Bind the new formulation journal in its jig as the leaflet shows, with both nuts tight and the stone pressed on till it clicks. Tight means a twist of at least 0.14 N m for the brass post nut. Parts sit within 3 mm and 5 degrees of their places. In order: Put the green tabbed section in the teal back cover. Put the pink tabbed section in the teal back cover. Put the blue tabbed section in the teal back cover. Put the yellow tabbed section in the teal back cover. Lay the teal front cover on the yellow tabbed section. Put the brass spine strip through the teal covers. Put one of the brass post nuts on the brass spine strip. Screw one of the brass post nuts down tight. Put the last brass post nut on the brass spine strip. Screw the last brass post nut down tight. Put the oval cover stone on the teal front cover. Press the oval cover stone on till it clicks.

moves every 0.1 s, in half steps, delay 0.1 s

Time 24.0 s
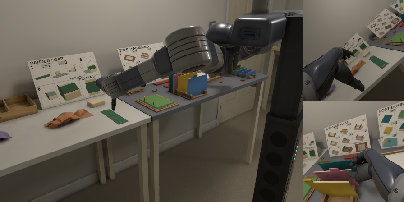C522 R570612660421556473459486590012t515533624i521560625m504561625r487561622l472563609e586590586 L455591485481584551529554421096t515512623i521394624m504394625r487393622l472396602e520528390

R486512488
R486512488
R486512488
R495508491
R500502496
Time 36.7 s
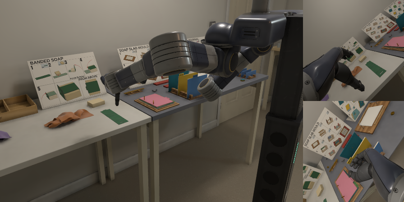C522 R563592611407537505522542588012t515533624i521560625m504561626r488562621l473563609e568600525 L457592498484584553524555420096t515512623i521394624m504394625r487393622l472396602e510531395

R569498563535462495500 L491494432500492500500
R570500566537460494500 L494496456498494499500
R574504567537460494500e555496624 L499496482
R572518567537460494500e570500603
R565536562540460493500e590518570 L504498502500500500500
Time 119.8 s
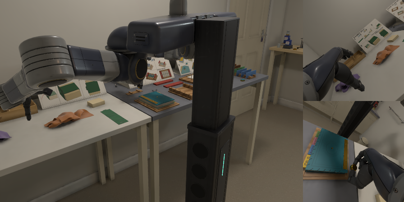C522 R481627605501600496530496405008t518530606i518562608m506544565r490541558l478541552e529567590 L379591467481584551529555422096t515512623i521394624m504394625r487393622l472396602e445530372

R525526472500462500500e510502502
R524522475500480500500e515498504
R519514482e511496505
hold
hold
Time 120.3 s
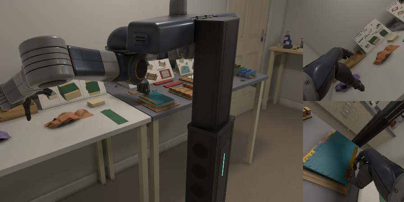C522 R487634598503600496556495418008t518530606i518562608m506544565r490541558l478541552e534567591 L379591467481584551529555422096t515512623i521394624m504394625r487393622l472396602e445530372

R501500498
R501508498
R501514498
R501512498
R503508499
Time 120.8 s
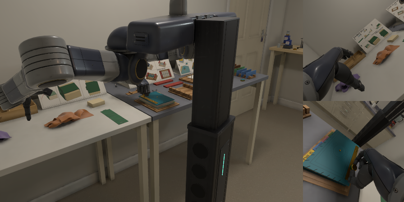C522 R487636598503600496556495417008t518530606i518562608m506544565r490541558l478541552e533568590 L379591467481584551529555422096t515512623i521394624m504394625r487393622l472396602e445530372

R503506499
R503506499
hold
hold
hold
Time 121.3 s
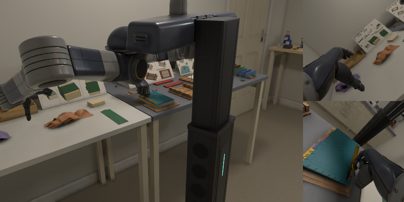C522 R487637598503600496556495417007t518531606i518562607m506544565r490541558l478541552e533569590 L379591467481584551529555422096t515512623i521394624m504394625r487393622l472396602e445530372

R502502501500528500500t500503499i501493498r499501499
R502502501500560500500m500501499l500501499
R502502501500582500500i501493497e559520499
R503500499500596500500r500501499
R503496499499600502500t500504497m500500499e596526489
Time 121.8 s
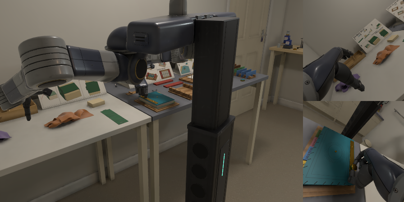C522 R487638598502600495520495402007t518531607i518561608m506545564r490542557l478542552e540572590 L379591467481584551529555422096t515512623i521394624m504394625r487393622l472396602e445530372

R503496499499600502500
R503496499499602502500
R503496499499602502500e604534455
R503496499502598501500
R503496499502596501500e586524448
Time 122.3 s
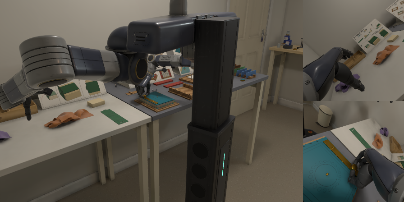C522 R487638599497600496431495427007t517531606i518561608m506545563r490543556l478542551e568581582 L380591467481584551529555422096t515512623i521394624m504394625r487393622l472396602e445530372

R503496497501592503500
R503496497499586502500e560510456
R503496497499580502500
R503496497502574501500
R503496497502570501500
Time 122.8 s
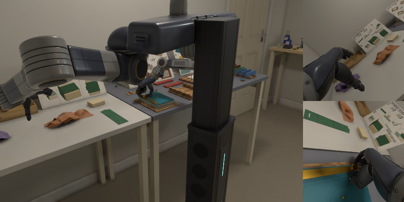C522 R487638599495600500400495503007t517531606i518562608m506545563r490543556l478542551e586585570 L379591467481584551529555422096t515512623i521394624m504394625r487393622l472396602e445530372

R502496496502570501500
R502496496500570500500
R502496496500572500500
R503494497503582499500
R503494497503590499500
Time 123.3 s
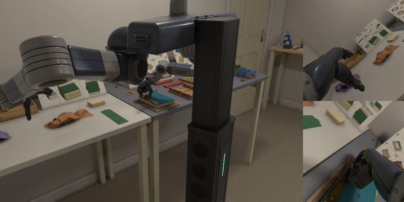C522 R487638599496600502424495565007t517532606i518562608m506545563r490543556l478542551e585597560 L379591467481584551529555422096t515512623i521394624m504394625r487393622l472396602e445530372

R502494496503596499500
R502496496501598498500e396546494
R502496494501590498500
R502496494503572499500
R502496496503542499500
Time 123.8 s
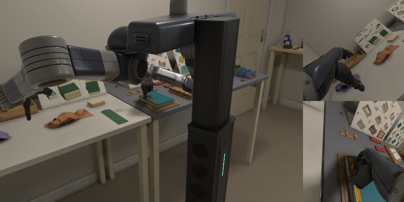C522 R488637599499600505501495600007t517532606i518562608m506545563r490543556l478542551e561612555 L379591467481584551529555422096t515512623i521394624m504394625r487393622l472396602e445530372

hold
R503496497
hold
Rt500502499i501494497
Rt500501499i501498499
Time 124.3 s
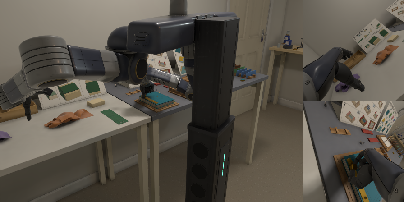C522 R488638599501600505520495598007t518532606i518562608m506545563r490543556l478542551e556613555 L379591467481584551529555422096t515512623i521394624m504394625r487393622l472396602e445530372

R502496496500498500500t500499500i500501500
R501496498500492500500t500498500i500502500
R503496499500484500500t499496501i499502499
R503498499500468500500t499495501i499503499e532496496
R502500501500450500500t499496500i499504499m500499505r500499502l501498503
R504500502500426500500t500498499m500500506r500498506l500499503e576482491
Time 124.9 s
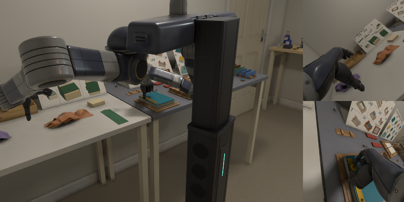C522 R487637598500600505501495600014t517527607i517567608m506545563r490543556l478542551e559613555 L379591467481584551529555422096t515512623i521394624m504394625r487393622l472396602e445530372

R502500501500406500500i500501499m500500506r500499504l500499504
R502500501500400500500i500499500m500500506r500499503e597442518
R502498501499402502500i500499500m500499505r500500502l501498504
R502498501499410502500m500499504
R502498501499418502500r500500502l501499503
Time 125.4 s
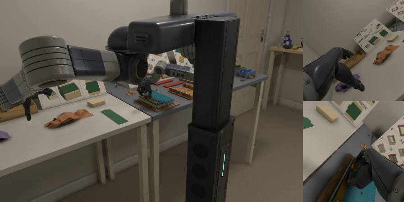C522 R487637598497600504424495565015t517526606i517568608m506544573r490541562l478539557e582601558 L380591467481584551529555422096t515512623i521394624m504394625r487393622l472396602e445530372

R501498503499424502500r500500502
R499498502499428502500r500500502
R499498502499426502500r500500502l500500501
R499498502499424502500
R498498499500418500500
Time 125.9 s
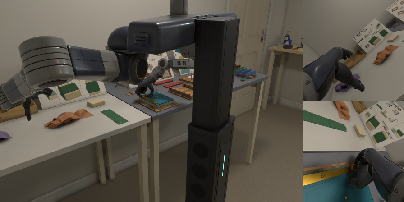C522 R487638599495600500400495498015t517526606i517568608m506543574r490541565l479539559e587582571 L379591467481584551529555422096t515512623i521394624m504394625r487393622l472396602e445530372

R497498497500414500500
R499498497499408502500
R501498498500402500500e410476553
R499498497500400500500
R499498497500398500500e390466544
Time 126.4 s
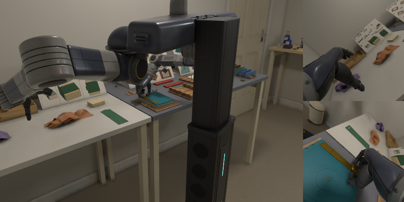C522 R487637598497600496437495422015t517526606i517568608m506543574r490541565l478539560e569579583 L379591467481584551529555422096t515512623i521394624m504394625r487393622l472396602e445530372

R502500496500398500500
R502498496501398498500e391466521
R503498497503398499500
R503500499503400499500
R503500497501410498500e429476498
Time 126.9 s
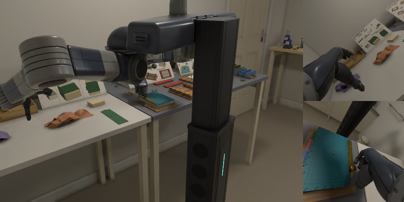C522 R487637598501600495529495404015t517526606i517568608m506543574r490541565l478539560e541571590 L379591467481584551529555422096t515512623i521394624m504394625r487393622l472396602e445530372

R504500500501426498500
R504500500501458498500
R503500499500486500500
hold
hold
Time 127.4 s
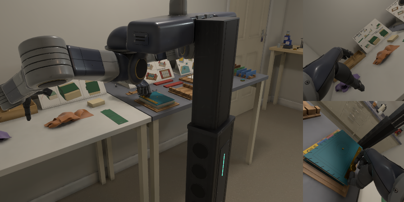C522 R487637597504600496568494426015t517526606i517568608m506543574r490541565l478539560e531567590 L379591467481584551529555422096t515512623i521394624m504394625r487393622l472396602e445530372

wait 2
Rt501505500i501495500
hold
Ri501495500
Rt500498500i500495500
Ri500495500
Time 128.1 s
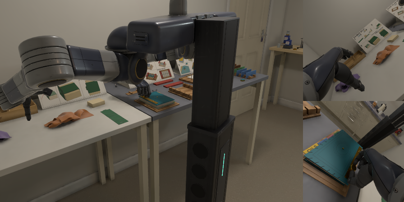C522 R487637598504600496567494426010t517528606i518563608m506543574r490541565l478539560e531567590 L379591467481584551529555422096t515512623i521394624m504394625r487393622l472396602e445530372

Rt500500499i500499499
Rt500504499i500498498m500500499r500500499l501500499
Rt500506498i501496497m500500497r500500497l501500497
R502500501500518500500t500506498
R502498501502548501500t500506498i501494498m500500497r500500497e523508503
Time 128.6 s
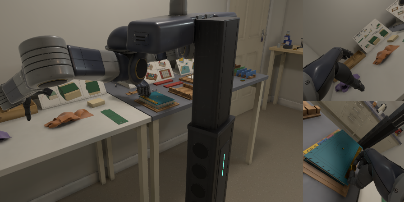C522 R487637597503600496567495426009t517529606i518561607m506544573r490541564l479539559e531567590 L379591467481584551529555422096t515512623i521394624m504394625r487393622l472396602e445530372

R503498499502576501500t501505498m500500497r500500497l501501497
R504498500500594500500m500500497e567522501
R504500502499604502500m500500497r500500497
R504500500499606502500m500500497r500501497l500500498e601530489
R504500500499606502500
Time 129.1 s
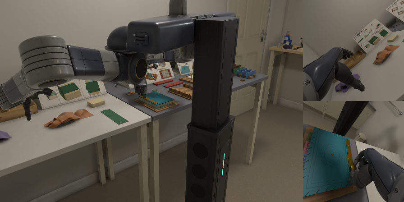C522 R486637598500600495501495400008t517530607i518562608m506544568r490541560l479540555e546572590 L379591467481584551529555422096t515512623i521394624m504394625r487393622l472396602e445530372

R504500500500606500500m500500497r500501497l500500498e611534465
R504498500500606500500
R504498500499606502500e601528448
R503498499501602503500m500501498r499501499l500501499
R504498500502594501500
